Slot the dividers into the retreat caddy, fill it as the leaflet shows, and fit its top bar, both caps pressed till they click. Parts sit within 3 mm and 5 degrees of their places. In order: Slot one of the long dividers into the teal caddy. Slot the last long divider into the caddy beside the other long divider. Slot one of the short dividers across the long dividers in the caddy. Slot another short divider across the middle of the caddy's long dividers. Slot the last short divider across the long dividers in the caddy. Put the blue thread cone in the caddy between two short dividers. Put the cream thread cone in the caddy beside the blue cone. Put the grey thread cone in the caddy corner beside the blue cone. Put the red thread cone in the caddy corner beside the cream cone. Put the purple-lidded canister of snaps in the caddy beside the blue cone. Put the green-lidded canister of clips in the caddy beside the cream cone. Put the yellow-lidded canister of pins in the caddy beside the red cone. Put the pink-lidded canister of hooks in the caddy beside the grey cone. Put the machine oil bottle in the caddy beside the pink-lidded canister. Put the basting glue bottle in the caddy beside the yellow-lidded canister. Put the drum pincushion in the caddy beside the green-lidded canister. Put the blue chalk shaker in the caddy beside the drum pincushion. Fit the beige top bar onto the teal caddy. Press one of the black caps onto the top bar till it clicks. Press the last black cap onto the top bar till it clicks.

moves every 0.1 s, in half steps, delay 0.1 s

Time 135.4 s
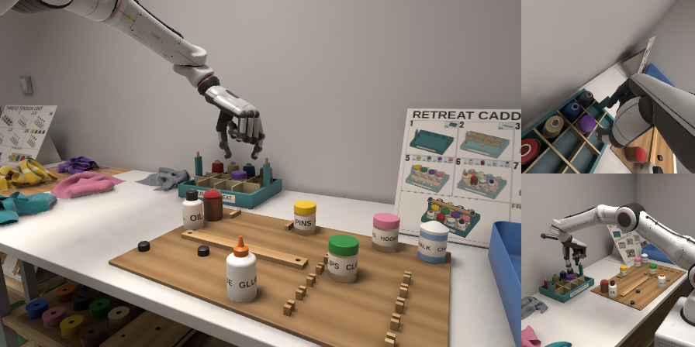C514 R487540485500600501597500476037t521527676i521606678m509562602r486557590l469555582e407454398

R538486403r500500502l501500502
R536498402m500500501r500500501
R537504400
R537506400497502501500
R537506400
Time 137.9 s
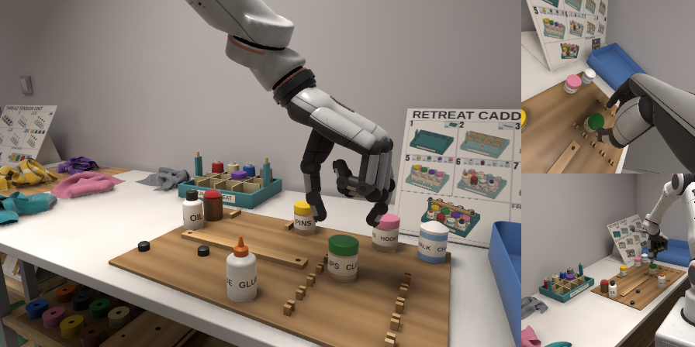C514 R531546372500600500596500471037t521526676i521607678m509562605r486557593l470556584e418423346

hold
hold
R496498500
hold
R497498501
hold
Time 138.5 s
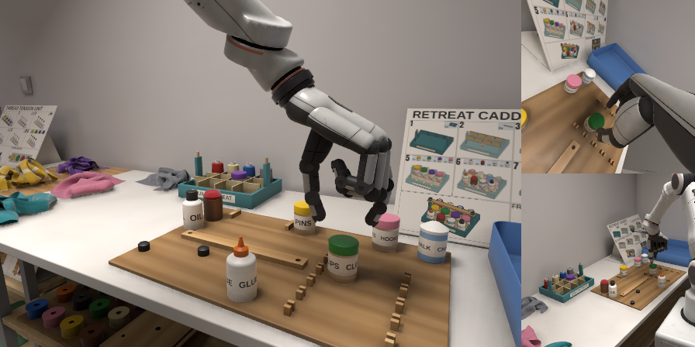C514 R531546372500600500596500471037t521526676i521607678m509562605r486557593l470556584e418422346

hold
R498510499
R498522499
R498536499
R498540499
R498536499
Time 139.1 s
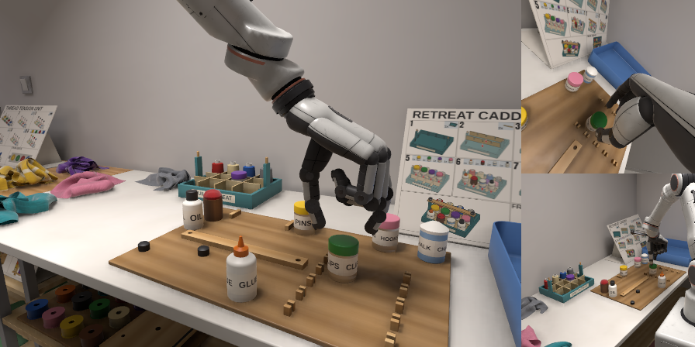C514 R531552372500600500596500471037t521526676i521607678m509562605r486557593l470556584e422425348

R497524501t500503500i500498500
R498514499t500505500i500496500
R498504499t500505500i500496500
Rt500505500i500496500
Rt500504500i500496500
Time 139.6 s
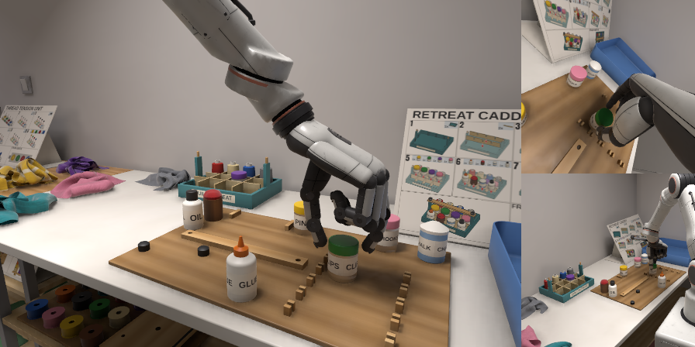C514 R531557373500600500596500471030t521531677i521603678m509562605r486557593l470556584e424426348

Rt500504500i500496500
Rt500504500i500496500
Rt501499500i500496500
Rt501503499i500497499
Rt501510498i501491498m500500497r500500497l500500497
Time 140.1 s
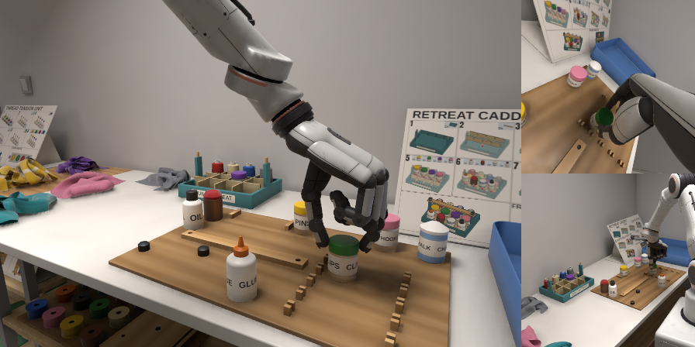C514 R531557373500600500596500471026t521533677i522599678m509562605r486557593l470556584e424426348

Rt501518496i502485497m500499495r500500496l501500496
R498496499t501519496i502483496r500500496
R498480499i502483496m500500495r500500496l501501496
R497460503m500500495r500500496
R490436517i502483496r499500496l501501497
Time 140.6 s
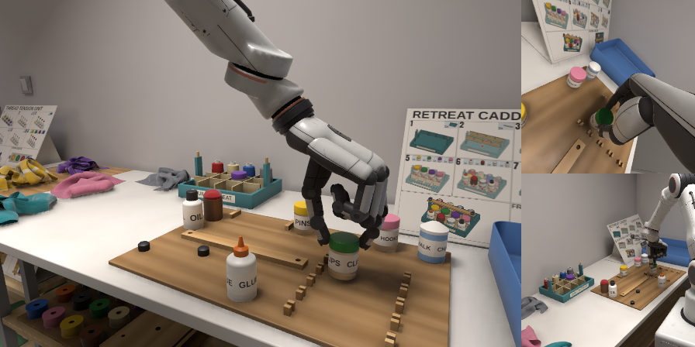C514 R531553373500600500596500471022t521536676i522598678m509562598r486557587l470556578e422425348

R481424537500498500500m500500496r499501496l500501497
R468434560500494500500t502518496m500500496r500501496l500501497
R459452580499494502500
R454468594499492502500m500501496r500501497l500501497
R453478597499490502500
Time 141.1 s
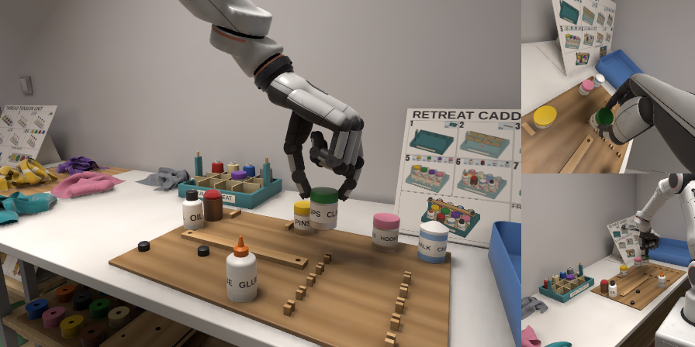C514 R523538390501600500597499476022t521536676i522598678m509562592r486558582l470558574e412420350

R450486598501488503500
R452488594502488501500m500502499r499502499l500501499
R454490595502488501500
R452490599502490501500
R454490595502490501500r500502499
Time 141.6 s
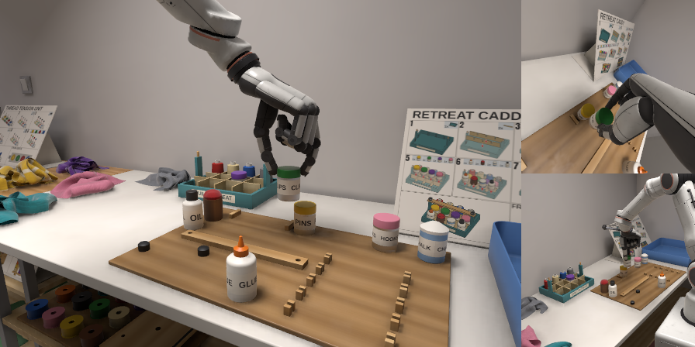C514 R510535417501600500599499485024t521536676i522598678m509564589r486560580l469559572e407420358

R452490594501488503500
R451488596501488503500
R451490596502490501500
R454490594502490501500
R454488595502488501500
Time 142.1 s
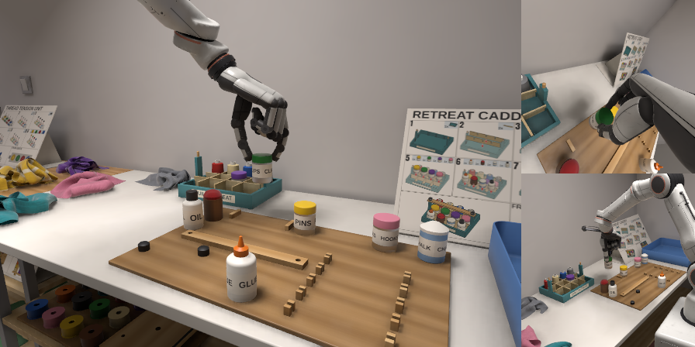C514 R497533443500600499600500495024t521536676i522598678m509564589r486561579l469560572e405424368

R454488595502488501500
R453490593502490501500
R453490593502490501500
R454490594502490501500
R454490595502488501500
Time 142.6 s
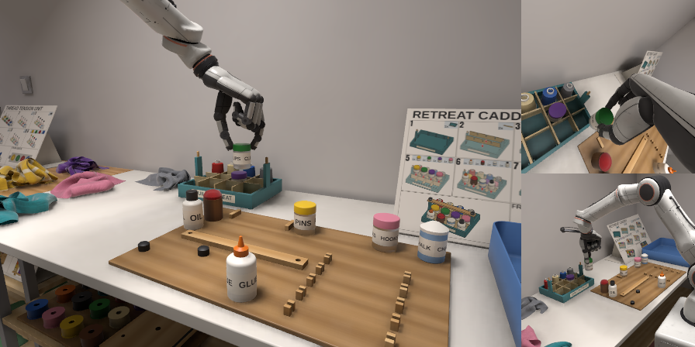C514 R484531470500600499600500505024t521536676i522598678m509564589r486561579l469560572e403430380

R454494595503488499500
R454504595503490499500
R455516592502492501500
R461536579502492501500
R470550561
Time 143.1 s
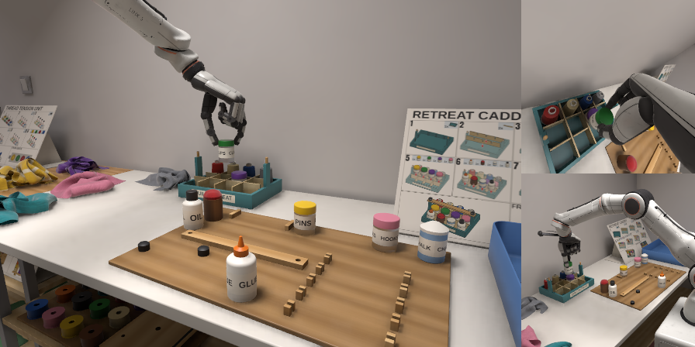C514 R472534495500600499599501514024t521536676i522598678m509564589r486561579l469560572e401443394

R484548534503498499500
R494536513
R500518500
hold
R502498496
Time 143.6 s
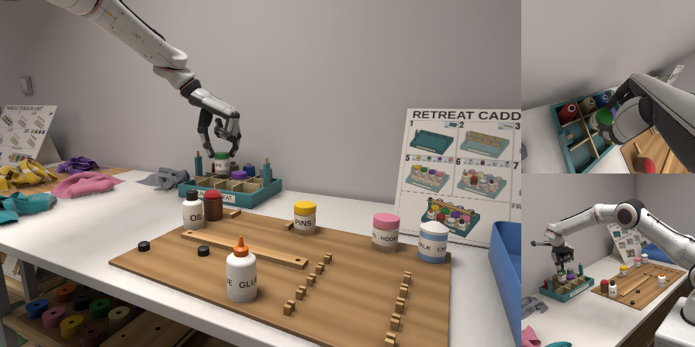C514 R470543500500600500599500515024t521536676i522598678m509564589r486561579l469560572e401449398

hold
hold
hold
R502498496
hold
hold
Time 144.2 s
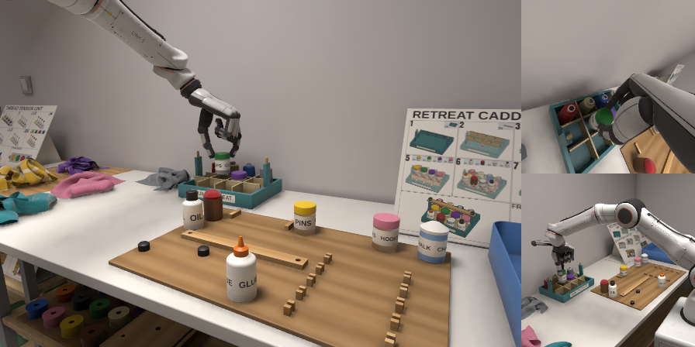C514 R470543500500600500599500515024t521536676i522598678m509564589r486561579l469560572e401449398

hold
R499508497
R499522497
R499538497
R499544497
R500540496503500499500
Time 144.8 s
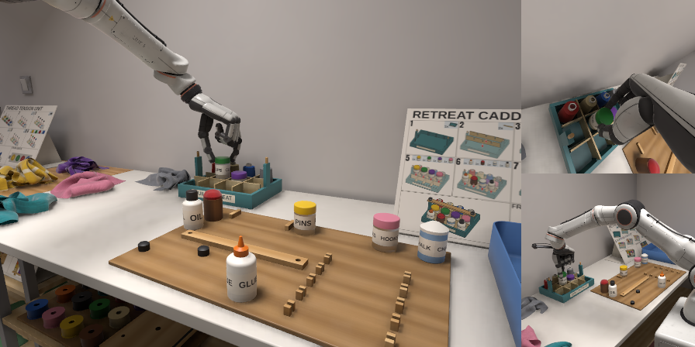C514 R470549500500600500599500515024t521536676i522598678m509564589r486561579l469560572e401452399

R500532496
R499522497
R499516497
hold
hold
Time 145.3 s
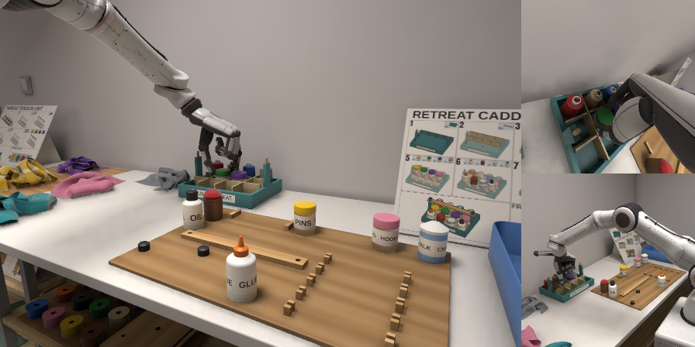C514 R470557500500600501599500515024t521536676i522598678m509564589r486561579l469560572e402453400

hold
R501500498t501513497i501487497
R498502499t500505499i500495499
Rt500499500i500501500
R499500497t500499500
Rt501498500i501502500
R501494498t501500500i501500500
R501480498t500497500i500503500
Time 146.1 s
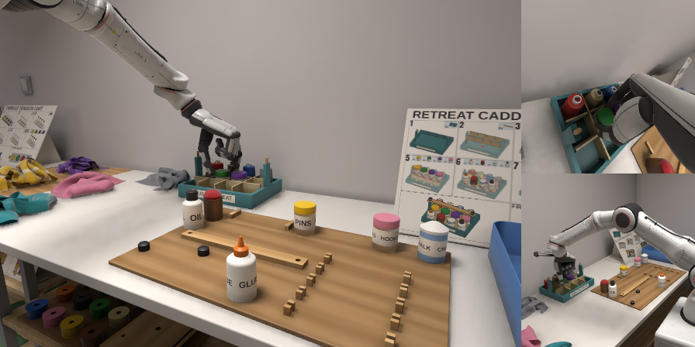C514 R470557500500600501599500515027t521534676i522600678m509564589r486561579l469560572e402453400

R503462495t500492500i500506500m500498506r500500504l500499502
R512448479i499506500m500497510r500497508l501497508
R524444458t500495500i499503500m500498511r500498505l501498505
R539456434m499500509r500497508l501498508
R550474422r500498507l501499506
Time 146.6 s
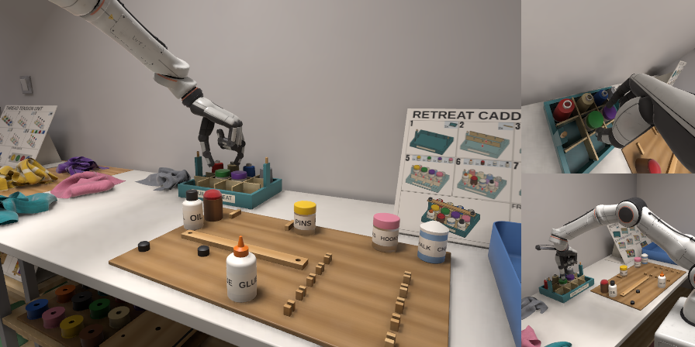C514 R474546494501600501599499515036t521527676i521607678m509561600r486559586l469557578e402443393

R555490415499502502500m500500503
R556494412m500500502r500500503
R554498413l500500501
R554500413498502499500
R555502411498504499500
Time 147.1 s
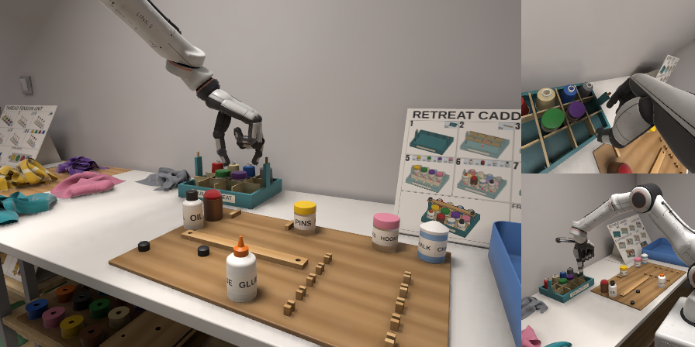C514 R487544473500600501599500514037t521526676i521607678m509561605r486557593l470556584e406435383

R554502413
R555500411
R554500413500502500500
R554500413
R553500414500504500500
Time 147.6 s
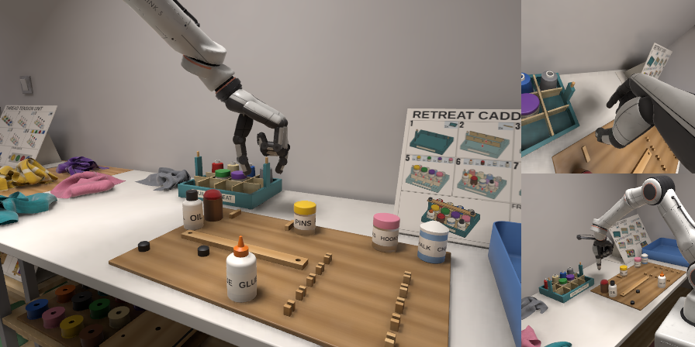C514 R502545449500600501599500513037t521526676i521607678m509562605r486557594l470556585e411429372

R554500413
R553502414498502499500
R549502419
R544500428
R532500444
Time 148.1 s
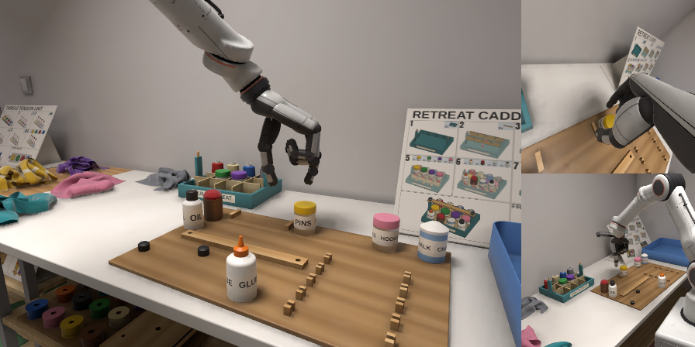C514 R518546425500600501599500511037t521526676i521607678m509562605r486557594l470556585e417427361

R522498462498502499500
R510498483
hold
hold
hold
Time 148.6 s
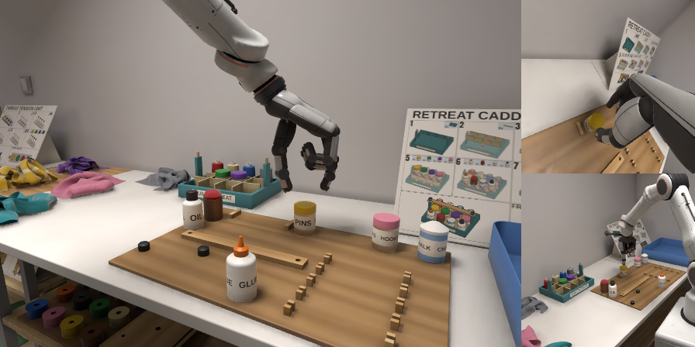C514 R523546418500600500599500510037t521526676i521607678m509562605r486557594l470556585e418427360

hold
hold
R496496500
hold
hold
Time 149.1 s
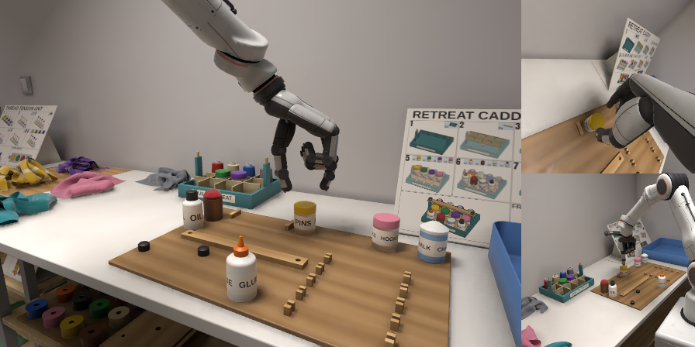C514 R522546418500600500599500510037t521526676i521607678m509562605r486557594l470556585e418427360

hold
R498510499
R498522499
R496536498
R498540499
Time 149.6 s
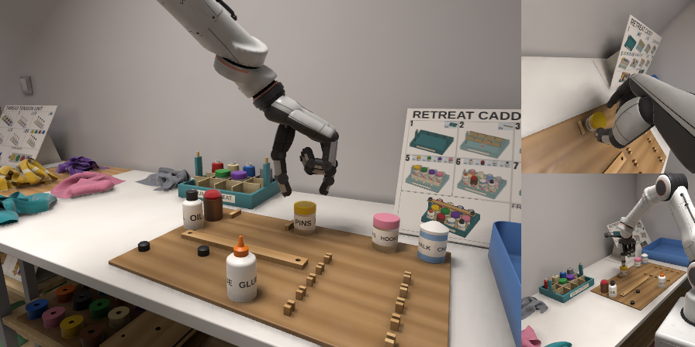C514 R522551418500600500599500510037t521526676i521607678m509562605r486557594l470556585e419428361

R498536499
R498524499t500503500i500498500
R499512497t500505500i500495500
R499504497t500505500
Rt500504500i500495500
